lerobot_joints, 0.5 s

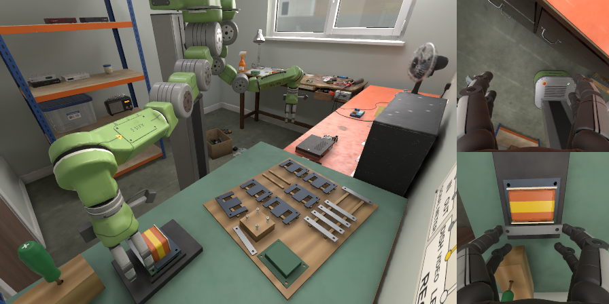R joints 91 56 12 30 138 121 79, 67 -815 942, 0 0 -100, 85 -53 0, 92, tips 18 -55 146, 18 54 146, -18 47 147, -18 -47 147. L joints 8 -24 64 65 49 -133 130, 449 251 845, 0 0 -100, 0 -100 0, 126, tips 18 74 147, 18 -74 147, -18 -74 147, -18 74 147. Torso joints 726. Base. Camera 349 -1036 1378, -19 82 -54, 98 21 -3
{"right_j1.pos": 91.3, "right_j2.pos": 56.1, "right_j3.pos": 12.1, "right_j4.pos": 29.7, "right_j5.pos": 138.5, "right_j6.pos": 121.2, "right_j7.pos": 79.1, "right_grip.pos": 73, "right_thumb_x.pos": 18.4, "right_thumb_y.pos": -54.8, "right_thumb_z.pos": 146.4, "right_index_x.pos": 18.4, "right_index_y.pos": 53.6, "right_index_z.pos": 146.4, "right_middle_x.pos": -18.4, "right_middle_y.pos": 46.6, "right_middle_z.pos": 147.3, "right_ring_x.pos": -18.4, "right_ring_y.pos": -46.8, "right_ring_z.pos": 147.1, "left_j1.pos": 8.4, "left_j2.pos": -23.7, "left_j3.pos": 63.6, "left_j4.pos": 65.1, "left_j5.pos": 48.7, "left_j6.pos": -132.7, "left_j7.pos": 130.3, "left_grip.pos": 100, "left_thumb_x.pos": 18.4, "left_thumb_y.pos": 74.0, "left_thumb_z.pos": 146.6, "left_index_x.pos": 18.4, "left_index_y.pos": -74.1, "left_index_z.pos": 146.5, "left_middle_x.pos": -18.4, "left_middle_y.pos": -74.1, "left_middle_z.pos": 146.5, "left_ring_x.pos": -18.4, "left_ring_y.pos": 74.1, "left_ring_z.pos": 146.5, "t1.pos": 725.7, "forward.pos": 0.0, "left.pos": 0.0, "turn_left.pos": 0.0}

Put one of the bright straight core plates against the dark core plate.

{"right_j1.pos": 91.1, "right_j2.pos": 55.3, "right_j3.pos": 8.2, "right_j4.pos": 30.6, "right_j5.pos": 141.8, "right_j6.pos": 115.3, "right_j7.pos": 82.6, "right_grip.pos": 62, "right_thumb_x.pos": 18.4, "right_thumb_y.pos": -52.7, "right_thumb_z.pos": 146.4, "right_index_x.pos": 18.4, "right_index_y.pos": 49.6, "right_index_z.pos": 146.5, "right_middle_x.pos": -18.4, "right_middle_y.pos": 49.6, "right_middle_z.pos": 146.3, "right_ring_x.pos": -18.4, "right_ring_y.pos": -50.4, "right_ring_z.pos": 147.0, "left_j1.pos": 8.5, "left_j2.pos": -23.6, "left_j3.pos": 63.6, "left_j4.pos": 65.0, "left_j5.pos": 48.8, "left_j6.pos": -132.7, "left_j7.pos": 130.3, "left_grip.pos": 100, "left_thumb_x.pos": 18.4, "left_thumb_y.pos": 74.0, "left_thumb_z.pos": 146.6, "left_index_x.pos": 18.4, "left_index_y.pos": -74.1, "left_index_z.pos": 146.5, "left_middle_x.pos": -18.4, "left_middle_y.pos": -74.1, "left_middle_z.pos": 146.5, "left_ring_x.pos": -18.4, "left_ring_y.pos": 74.1, "left_ring_z.pos": 146.5, "t1.pos": 726.6, "forward.pos": 0.1, "left.pos": 0.0, "turn_left.pos": 0.0}
